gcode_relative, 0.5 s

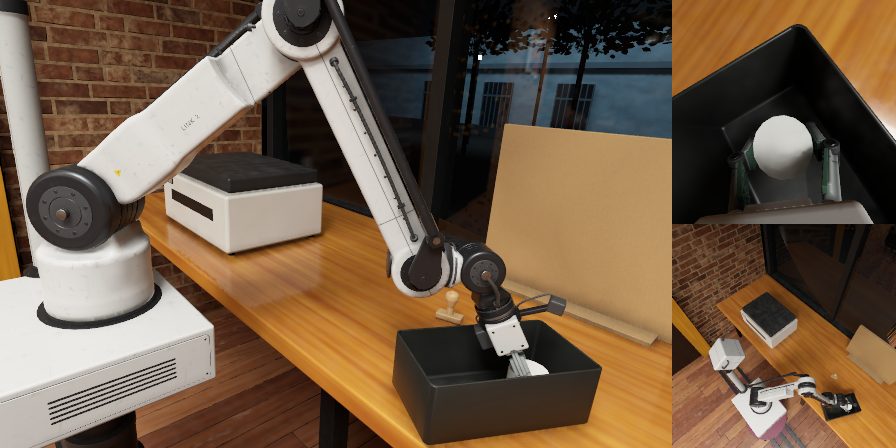R 586 -518 30, 31 -37 -87, -77 -63 0, 62. Base. Camera -112 -776 519, 63 72 -30, 76 -64 5

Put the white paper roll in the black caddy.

G91 G1 X0.7 Y-0.2 Z-1.0 A0.0 B0.0 C0.0 S37.6
